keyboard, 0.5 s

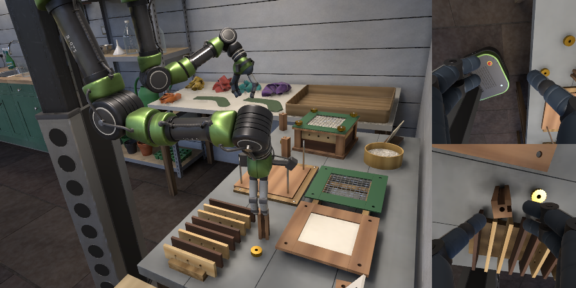R 67 455 651, 0 100 0, -25 0 -97, 42, tips 0 -30 146, 12 29 147, -12 29 147. L 87 360 1314, 0 100 0, 77 0 -64, 53, tips 0 36 145, 12 -35 147, -12 -35 147. Base. Camera 565, -4 40 91, 99 10 0

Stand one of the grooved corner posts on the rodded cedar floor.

R> f27 w1
